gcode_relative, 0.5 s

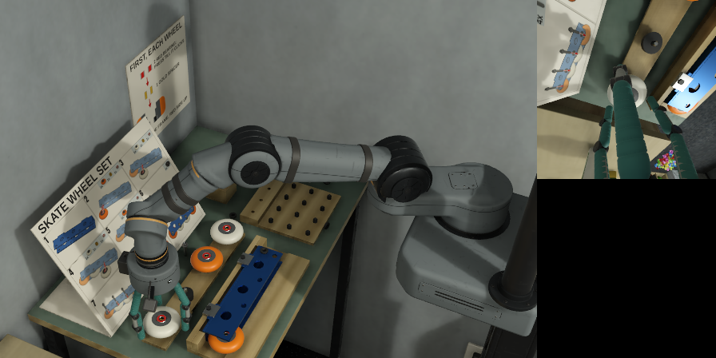R 591 341 46, 0 -1 -100, -35 -94 1, 91. Base. Camera -27 1135 1304, 32 -68 -66, -90 -43 1

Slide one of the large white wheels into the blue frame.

G91 G1 X-0.1 Y-0.1 Z-0.6 A0.0 B0.0 C0.0 S62.0
